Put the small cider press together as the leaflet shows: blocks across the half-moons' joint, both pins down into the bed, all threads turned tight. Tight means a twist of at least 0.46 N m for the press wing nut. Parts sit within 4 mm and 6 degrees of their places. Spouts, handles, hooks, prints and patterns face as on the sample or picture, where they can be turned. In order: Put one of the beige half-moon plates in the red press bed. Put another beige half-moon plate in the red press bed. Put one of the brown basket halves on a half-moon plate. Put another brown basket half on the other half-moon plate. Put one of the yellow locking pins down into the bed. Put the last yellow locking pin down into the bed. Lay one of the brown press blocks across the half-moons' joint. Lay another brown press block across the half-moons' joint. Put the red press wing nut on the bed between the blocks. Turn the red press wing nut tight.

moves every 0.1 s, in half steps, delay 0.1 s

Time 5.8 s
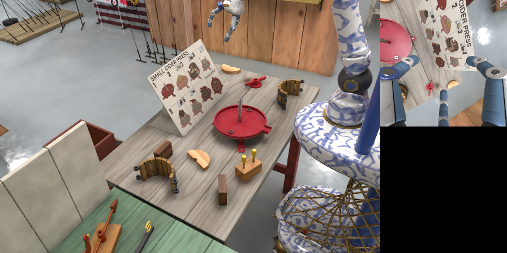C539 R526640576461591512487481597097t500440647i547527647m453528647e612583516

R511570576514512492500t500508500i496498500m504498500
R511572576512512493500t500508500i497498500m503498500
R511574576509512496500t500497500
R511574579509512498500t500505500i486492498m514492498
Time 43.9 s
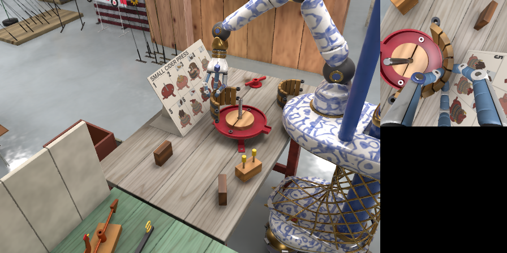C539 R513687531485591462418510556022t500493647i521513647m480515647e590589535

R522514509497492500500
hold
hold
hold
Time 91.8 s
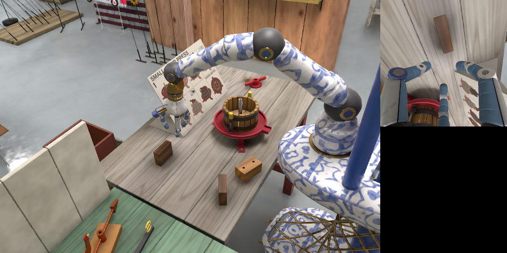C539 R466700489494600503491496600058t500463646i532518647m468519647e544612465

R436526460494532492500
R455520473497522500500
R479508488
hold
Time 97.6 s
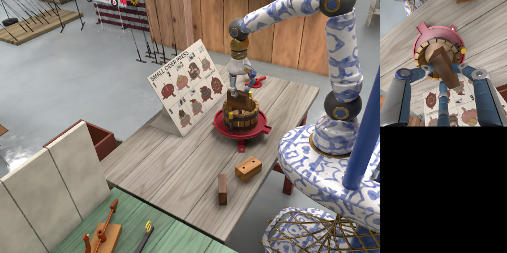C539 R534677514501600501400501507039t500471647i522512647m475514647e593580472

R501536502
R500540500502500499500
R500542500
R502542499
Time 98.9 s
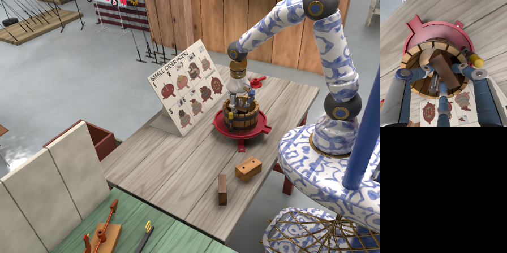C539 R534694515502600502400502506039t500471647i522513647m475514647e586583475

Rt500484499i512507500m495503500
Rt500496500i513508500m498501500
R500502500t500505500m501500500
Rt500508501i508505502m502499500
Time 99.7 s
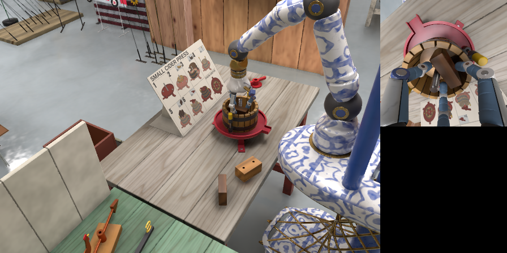C539 R534694515502600502400501507049t500466647i529516647m473515647e586583476

Ri493496501
Ri496498498
R500496500i501501497
R500486500i509505497
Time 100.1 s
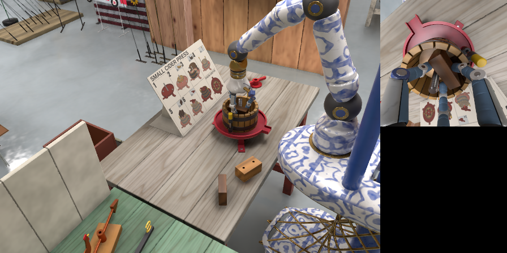C539 R534695515502600502400502506044t500466647i523513648m473514647e586583475

R500476500i509505497
R500474500i505502499
R500476500i499500501m500501500
R500484500t500501500
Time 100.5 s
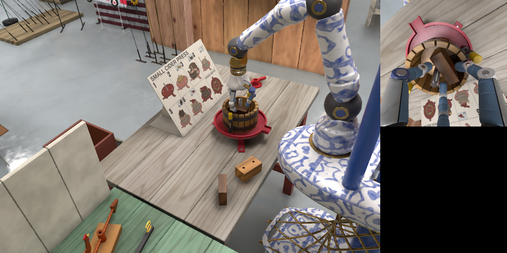C539 R534690515502600502400502506050t500466647i530517645m473514647e588582474

Ri498499501
Rt500501500m499501500
hold
R499496498t500499500i502501500m497502500
R491482492t500496500i504502500m496503500
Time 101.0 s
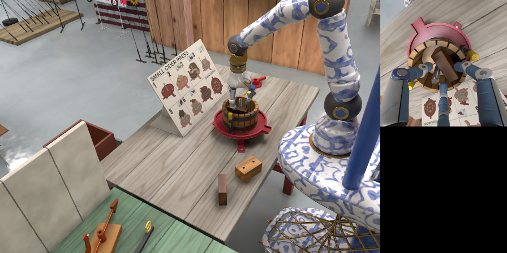C539 R534689514502600502400502506048t500467647i528516647m472516647e589582474

R479468481500500503500
R460472455500500510500
R445486429501500519500
R445500411503500528500m499500500
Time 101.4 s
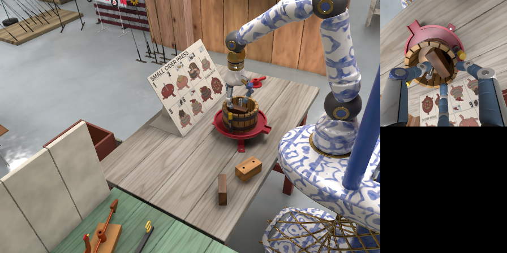C539 R528683507497600502400496507057t500463647i532518647m469518647e592580470

R455512404503500535500
R464522400503500538500
R471526397502500533500
R477528395501500522500
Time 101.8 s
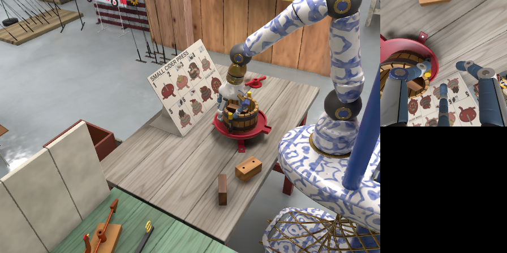C539 R517686486473596505404472506057t500463647i532518647m468518647e598579464

R482530394498500507500
R483530396496500491500
R483532396496500478500
R484532397494500468500
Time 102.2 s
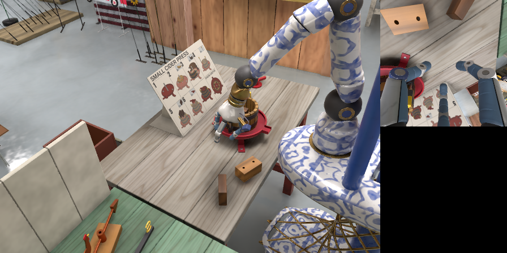C539 R513693463472596504404472507057t500463647i532518647m468518647e590580461

R483532396493500463500e411532471
R480534398494500465500
R479534404495500474500
R484528427497500485500
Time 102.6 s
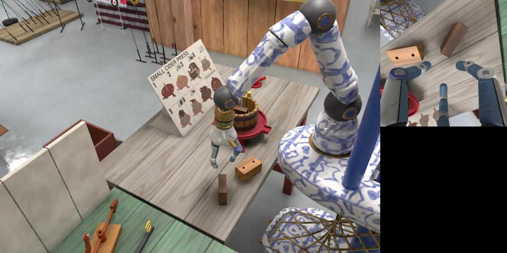C539 R509700440498600501400498508057t500463647i532518647m468518647e571589454

R489522451497500492500
R493512478
R498504494
hold
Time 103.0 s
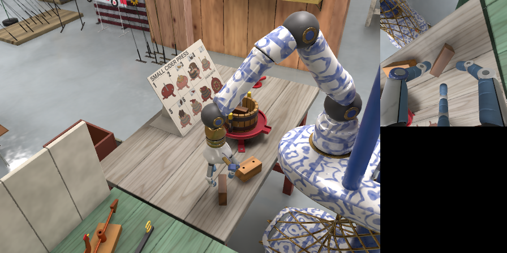C539 R507704431503600500400503508057t500463647i532518647m468518647e566592452

hold
R500510500
R500524500501502502500
R502530499
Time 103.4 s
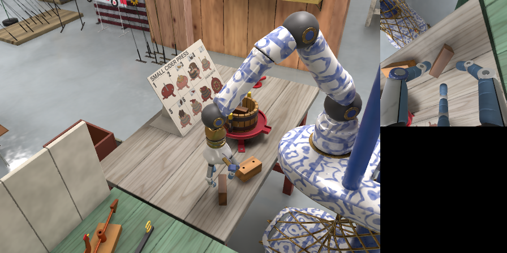C539 R507706431503600500400503508057t500463647i532518647m468518647e565593451

R503530500
R504526502
R503520500
R502510499
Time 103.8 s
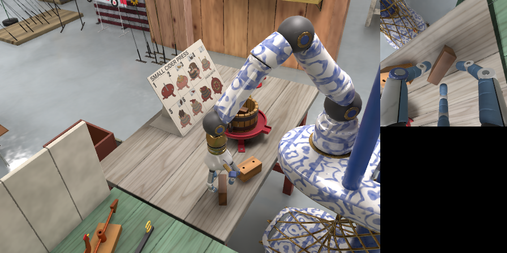C539 R508712431503600500400503509057t500463647i532518647m468518647e562595450

hold
hold
Rt500511500i493496500m508496500
Rt500512500
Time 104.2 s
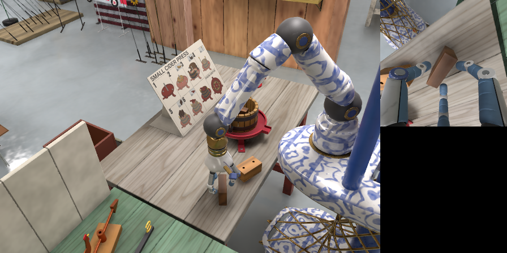C539 R508713431502600500400502509054t500466647i531517647m469517647e562595450

hold
Rt500505499
Rt500505498i498499499m502498499
Rt500507497i497498499m502497499
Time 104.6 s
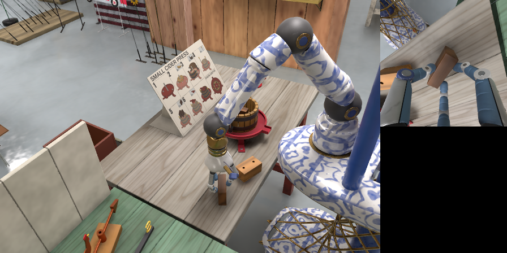C539 R508713431502600500400502509040t500474647i525515647m475515647e562595450

Rt500508497i496497499m502496498
Rt500508497i496496499
Ri497494499m502495498
Ri498493499m502494499
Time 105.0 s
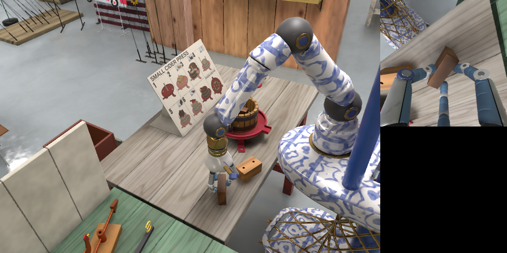C539 R508713431502600500400502509038t500475646i524515647m476515646e562595450

hold
hold
R501482502
R501460504500498500500
R507438520500492500500
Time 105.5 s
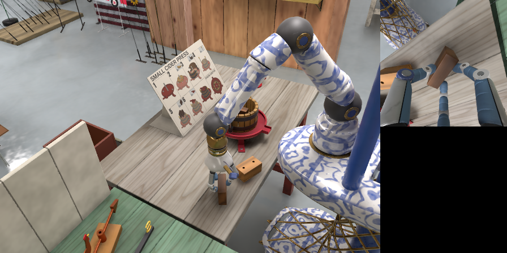C539 R508712431502600500400502509038t500475647i524515647m476514646e563594450

R511422539500488500500
R517420560500482500500
R519428573500476500500
R518436581500474500500
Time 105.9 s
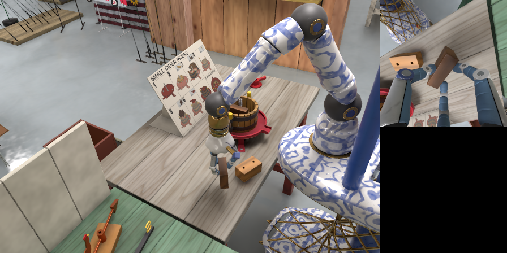C539 R511695441502600500400502497038t500475647i524515647m476514646e577585458

R517444584500474497500
R516448590502472499500
R513450592502472499500
R514452594502472499500
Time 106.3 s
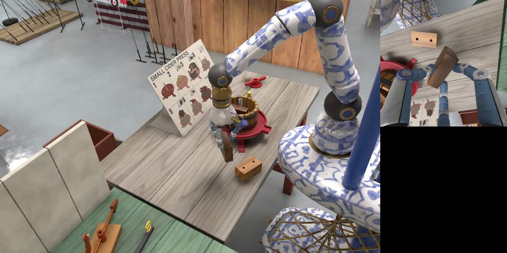C539 R515683460501600500403501477038t500475647i524515647m476514646e586581463

R514456594502470499500
R517456594502470499500
R520458595500470500500
R524460594500470500500
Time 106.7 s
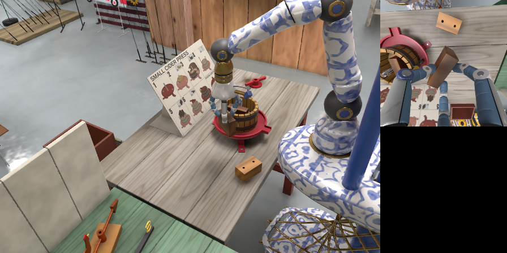C539 R518673481502600501410502456038t500475647i524515647m476514646e592580466

R529464593502470499500
R531468594503470500500
R537472592503468500500
R548480589502468499500
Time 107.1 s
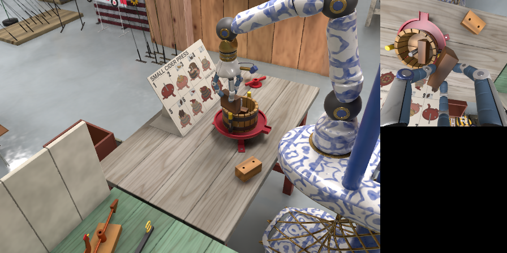C539 R524666499501600501421502439038t500475647i524515647m476514646e595579468

R554492587502468499500
R556516576502472499500
R552538561502476499500
R536546538502486499500
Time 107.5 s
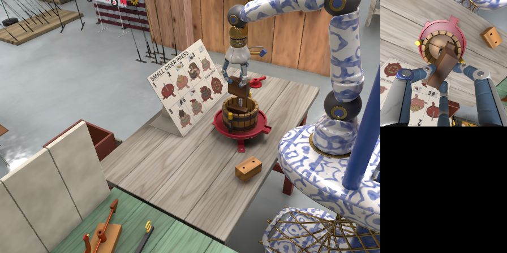C539 R535665518501600502438502422038t500475647i524515647m476514646e598579471

R516540515502494499500
R507524502
R502506499
hold
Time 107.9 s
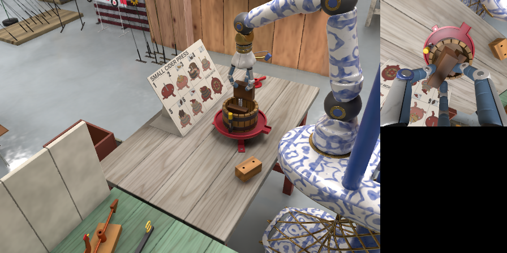C539 R541673523501600503443503418038t500475647i524514647m476514646e597580473

hold
R497510500498500501500
R497522500497498502500
R497528500497498502500
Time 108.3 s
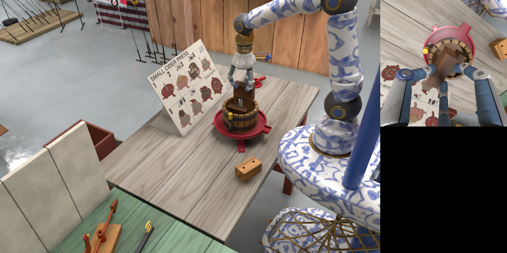C539 R540675523501600502444502418038t500475647i524515647m476514646e596580474

R499530498497498502500
R499536498
R500540500
R502542499
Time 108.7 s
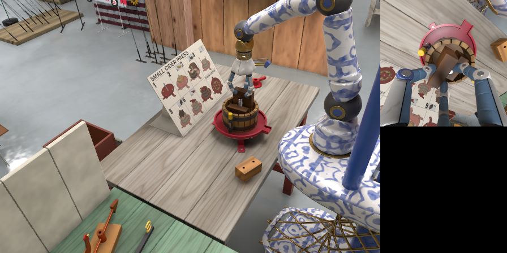C539 R540683523500600500445500417038t500475647i524515647m476514646e593581476

R502540499
R500534500
R500528500
R500520500
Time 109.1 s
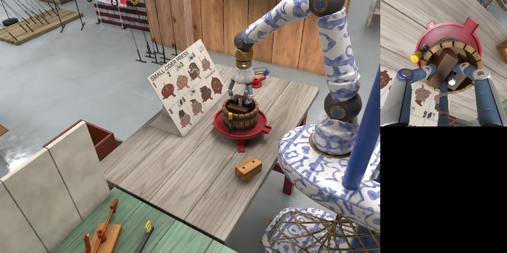C539 R540691523500600500445500417038t500475647i524514647m476514646e589582479

R502514499
R500508500
hold
hold
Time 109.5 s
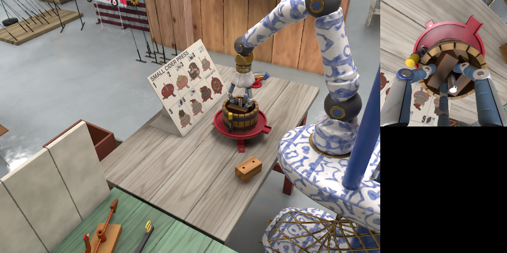C539 R540694523499600500445500417038t500475647i524514647m476514646e588583479

hold
Rt500491500i506503500m494503500
Rt500486500i509505500m491505500
Rt500483499i511506499m489506499
Rt500495500i503502500m498502500
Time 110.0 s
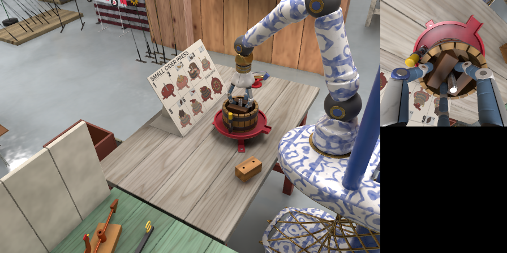C539 R540694523499600500445500417057t500463646i531518647m468518646e588583479

Rt500504500i497499500m503498500
Rt500511501i495497500m505497500
Ri496498500m504498500
hold
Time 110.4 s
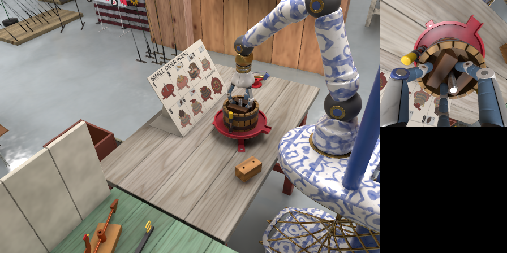C539 R540694523499600500445500417047t500471647i528517647m471517646e589583479

Ri499499500
hold
hold
R500488500
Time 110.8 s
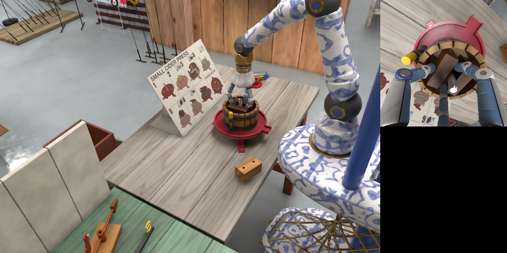C539 R540694523499600500445500417045t500473647i528516647m472516646e588583479

R500476500
R502472499
R500474500
R498484501
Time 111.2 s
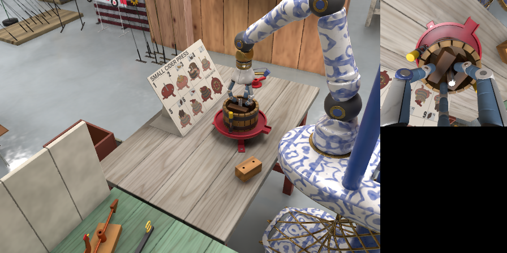C539 R540689523499600500445500417045t500473647i528516647m472516646e591582478

hold
hold
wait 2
R504478505498502501500t500492500i503502500m497501500
R507458517500506500500t500491500m496502500
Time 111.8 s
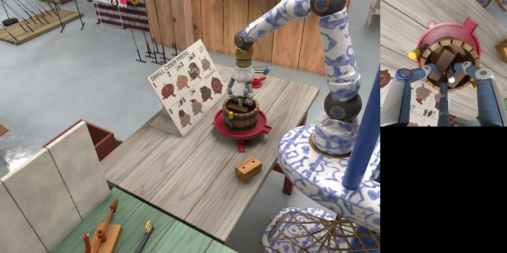C539 R540688523499600500445500417045t500473647i528516647m472516646e591582477

R517456547505516504500
R525466578512526506500i502501500
R534486597519532513500
R538510599526534518500
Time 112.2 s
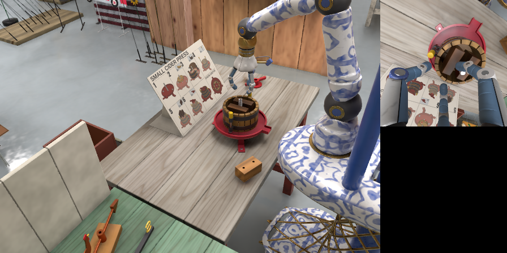C539 R544679536496600506433502426056t500464647i531518647m469518646e595581477

R537524597527534520500
R537532597527534520500
R537536597520534517500
R535538598512532516500e475520551
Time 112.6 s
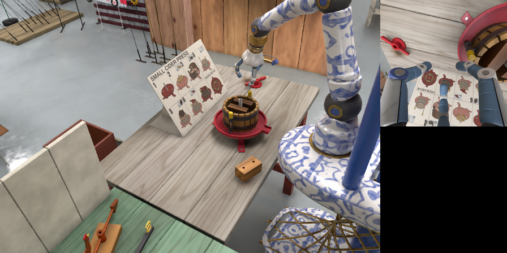C539 R552685558486595527416502446056t500464647i531518647m468518646e595582483

R533542600500530510500
R534544597489530505500
R533546600480532500500
R531546599474532495500
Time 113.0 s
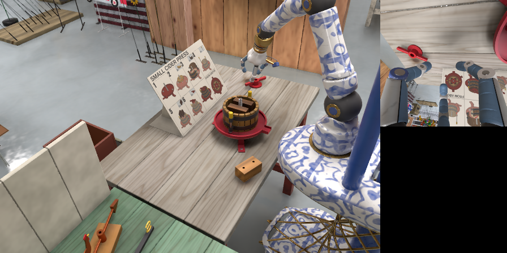C539 R559693579486596526406495467056t500464647i531518647m468518646e588592501

R531548599468532491500
R532548598470532490500
R531550596478530491500
R529552590485528493500
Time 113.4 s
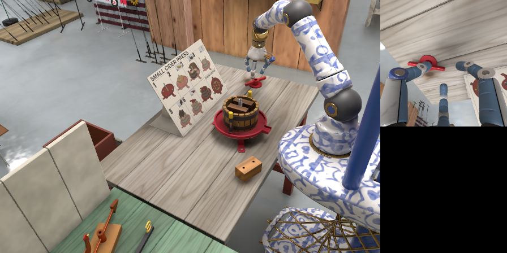C539 R567704600497600505400498492056t500464647i531518647m468518646e583616525

R520546565492522496500
R512536541499514498500
R504518519
hold
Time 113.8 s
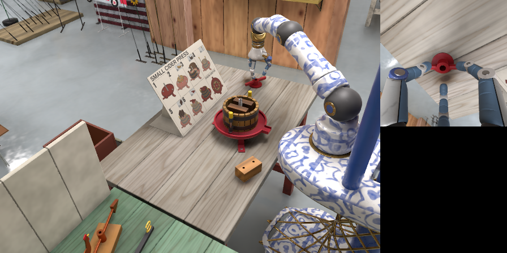C539 R571713612501600499400501506056t500464647i531518647m468518646e584631535

hold
R500498500
R500502500
R498512501
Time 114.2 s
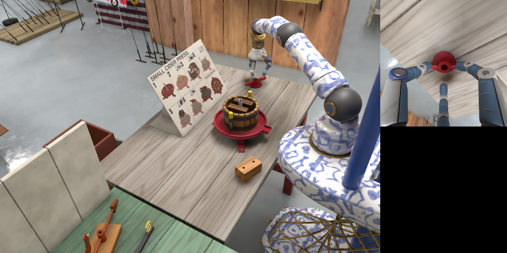C539 R571713612501600500400501506056t500464647i531518647m468518646e584632535

R497526500501500502500
R498532501
R500532500
R498530501
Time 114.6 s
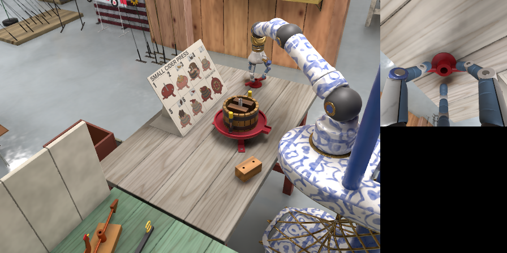C539 R571719613500600500400500506056t500464647i531518647m468518646e584635536

R497524502
R500514503
hold
hold
